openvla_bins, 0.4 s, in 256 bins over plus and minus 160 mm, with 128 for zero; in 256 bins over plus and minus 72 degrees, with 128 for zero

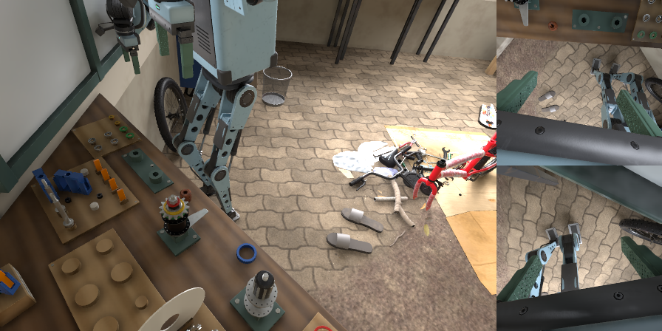R -464 -403 1140, -8 72 69, -56 -61 56, 110. L -158 -228 620, -8 72 69, -56 -60 56, 110. Base. Camera 1427, 8 -72 -69

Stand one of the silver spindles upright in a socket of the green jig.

128 128 128 128 128 128 255 128 128 128 128 128 128 255 135 160 131
